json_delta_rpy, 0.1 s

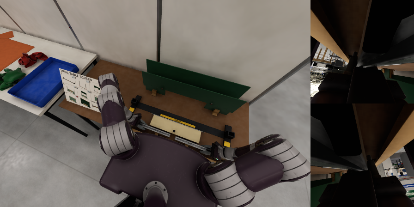R 269 -242 768, 1 69 -72, -100 1 0, 30. L 276 220 768, -1 -69 -72, 100 -1 -1, 30. Base. Camera 5 24 1689, 47 18 -86, 35 -93 0

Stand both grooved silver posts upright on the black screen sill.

{"right": {"position": {"x": 1.3, "y": -0.8, "z": 12.2}, "grip": 0.22}, "left": {"position": {"x": 0.2, "y": -0.2, "z": 12.3}, "grip": 0.00}}
